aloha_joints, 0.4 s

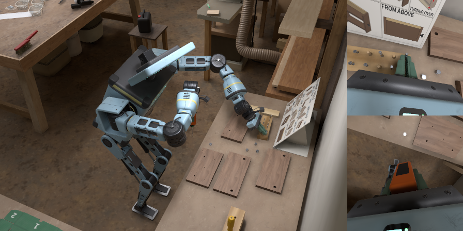R joints 124 10 -82 113 99 -96 -106, 349 24 1004, 1 0 -100, 50 -87 0, 42. L joints 120 30 -124 77 45 -37 -96, 728 231 832, 72 0 -70, 0 -100 0, 5. Torso joints 399. Base. Camera 910 -1261 2312, -34 65 -68, 91 42 -5
[2.096, 0.517, -2.157, 1.348, 0.782, -0.646, -1.679, 0.04, 2.166, 0.172, -1.423, 1.975, 1.735, -1.676, -1.846, 0.38, 0.399, 0.000, 0.000, 0.000]

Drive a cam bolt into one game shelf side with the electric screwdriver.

[2.087, 0.502, -2.161, 1.315, 0.802, -0.636, -1.695, 0.00, 2.166, 0.171, -1.422, 1.970, 1.737, -1.677, -1.849, 0.29, 0.399, 0.000, 0.000, 0.000]
